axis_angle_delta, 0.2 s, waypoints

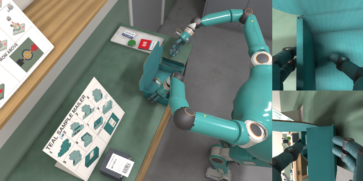R 594 -193 115, 35 82 -46, -1 -49 -87, 55, tips 0 -36 146, 12 36 147, -12 36 147. L 599 98 24, 50 7 -86, -13 -98 -16, 48, tips 0 31 144, 12 -34 147, -12 -33 147. Base. Camera 338 827 1199, 26 -51 -82, -91 -41 -4

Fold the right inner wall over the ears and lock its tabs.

right position: 0.3 0.8 -3.6; rotation: 0.95 0.14 0.28 11.5; thumb: 0.0 0.0 0.0; index: 0.0 -0.1 -0.1; middle: 0.0 0.0 0.0
left position: 0.1 -0.1 -1.7; rotation: 0.89 0.46 0.00 1.8; gripper: 7.1; thumb: 0.0 2.5 0.2; index: 0.0 0.0 0.0; middle: 0.0 0.0 0.0
base: 0.0 0.0 0.0
